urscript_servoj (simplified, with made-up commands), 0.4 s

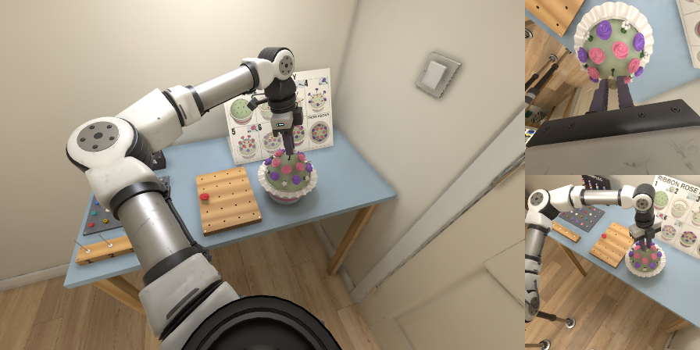R joints -45 103 83 95 64 89 -129, 737 -84 975, -10 -22 -97, 97 -23 -5, 17. Torso joints 585. Base. Camera 250 -1 1377, 69 -1 -72, -1 -100 0
servoj([-0.7913, 1.8010, 1.4563, 1.6667, 1.1100, 1.5500, -2.2472])
rq_move(215)
set_torso([0.585])
set_base([0.000, 0.000, 0.0000])

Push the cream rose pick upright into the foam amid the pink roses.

servoj([-0.7959, 1.7707, 1.4909, 1.6865, 1.1397, 1.5143, -2.2448])
rq_move(220)
